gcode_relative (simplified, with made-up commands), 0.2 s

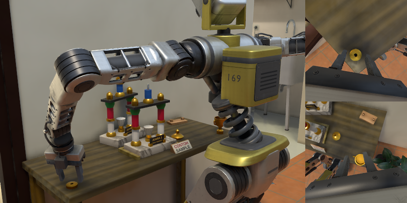R 317 -340 206, 37 20 -91, 48 -88 0, 40. L 309 427 35, 19 -24 -95, -78 -63 0, 54. Base. Camera -617 893 532, 72 -65 -24, -67 -74 -1

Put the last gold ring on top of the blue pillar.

T2 G91 G1 X-0.2 Y0.5 Z-9.5
